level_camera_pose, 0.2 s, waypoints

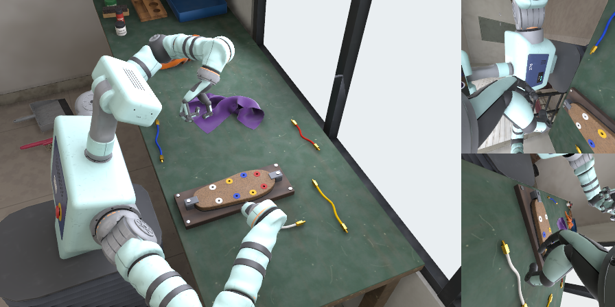R 74 1009 666, 33 92 20, -59 3 81, 15, tips 14 20 91, 14 58 91, 5 37 62. L -91 855 903, 21 82 -53, 93 0 37, 14, tips 14 -20 91, 14 -59 91, 5 -37 63. Base. Camera 1084, 0 74 67, 100 0 0
R518752417533592520441503581015t500500500i500500500m500500500 L477714476521582447593500537014t500500500i500500500m500500500 B500500500

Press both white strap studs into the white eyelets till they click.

R515758413510599503464501593016t500499500i500499500m500500501 L477714476522582446593500537015t500501500i500499500
